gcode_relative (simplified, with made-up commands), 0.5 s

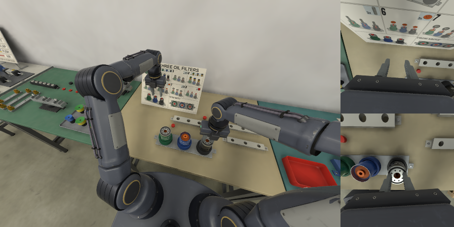R 345 -94 111, 0 0 -100, 10 -100 0, 30. L 560 241 152, 0 0 -100, 0 -100 0, 42. Base. Camera 46 20 622, 62 16 -77, 25 -97 0

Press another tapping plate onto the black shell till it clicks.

T1 G91 G1 X3.9 Y-1.0 Z11.6 A0.0 B0.0 C0.0 S30.1
T2 G91 G1 X0.5 Y0.0 Z-0.3
